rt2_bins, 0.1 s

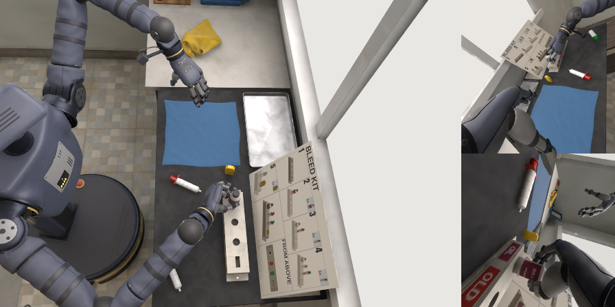R 654 23 908, 82 34 -46, -38 92 0, 30, tips 15 22 124, 24 67 125, 6 67 125, -10 43 56, -22 42 51. L 441 311 1025, 0 0 -100, -85 52 0, 96, tips 15 12 123, 21 -106 124, 4 -106 125, -13 -107 122, -28 -104 102. Base. Camera 578 -375 1995, 4 45 -89, 99 13 11

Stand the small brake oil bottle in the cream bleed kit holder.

0 128 128 126 128 128 128 215 128 128 128 128 128 128 128 128 128 128 128 128 128 128 128 128 128 128 128 128 128 0 128 128 128 128 128 128 128 128 128 128 128 128 128 128 128 128 128 128
